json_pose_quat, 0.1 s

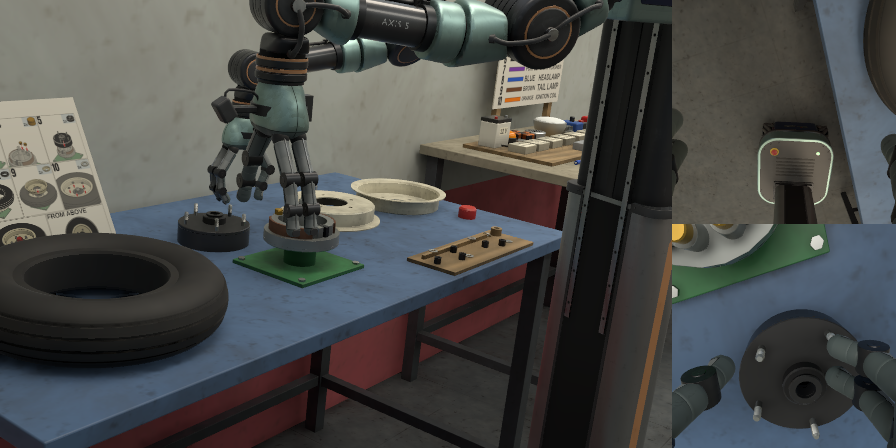R 389 -489 110, 3 1 -100, 99 10 3, 61, tips 0 -42 146, 12 36 147, -12 36 147. L 638 91 256, 0 0 -100, 0 -100 0, 126, tips 0 75 145, 12 -74 147, -12 -74 147. Base. Camera 1133 990 528, -53 -81 -27, -85 52 9
{"right": {"position": [0.389, -0.489, 0.110], "rotation": [0.009, 0.672, 0.740, 0.014], "gripper": 0.061, "thumb": [0.000, -0.042, 0.146], "index": [0.012, 0.036, 0.147], "middle": [-0.012, 0.036, 0.147]}, "left": {"position": [0.638, 0.091, 0.256], "rotation": [0.001, -1.000, 0.000, 0.001], "gripper": 0.126, "thumb": [0.000, 0.075, 0.145], "index": [0.012, -0.074, 0.147], "middle": [-0.012, -0.074, 0.147]}, "base": [0.000, 0.000, 0.000]}

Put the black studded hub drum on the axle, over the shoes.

{"right": {"position": [0.398, -0.510, 0.105], "rotation": [0.007, 0.749, 0.663, 0.008], "gripper": 0.056, "thumb": [0.000, -0.039, 0.146], "index": [0.012, 0.031, 0.146], "middle": [-0.012, 0.031, 0.146]}}
